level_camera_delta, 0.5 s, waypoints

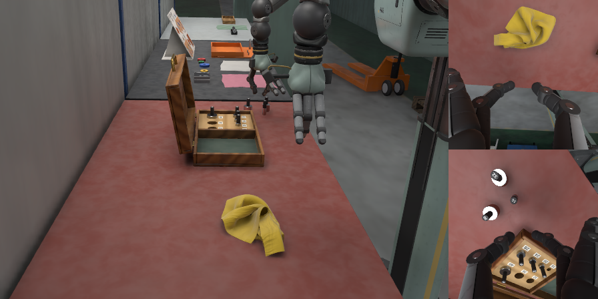R 151 496 1745, 3 100 -4, 72 -5 -69, 28, tips 0 -24 145, 23 99 132, 0 22 147, -23 101 130. L 181 352 957, 0 100 0, -2 0 100, 28, tips 0 24 145, 23 -101 131, 0 -22 147, -23 -101 131. Base. Camera 611, 1 40 92, 100 -2 0

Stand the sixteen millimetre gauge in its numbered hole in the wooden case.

R531524547501500500500t500500500i500504496m500500500r500501499 L500500500500500500501t500500500i500498498m500500500r500498498 B500500500
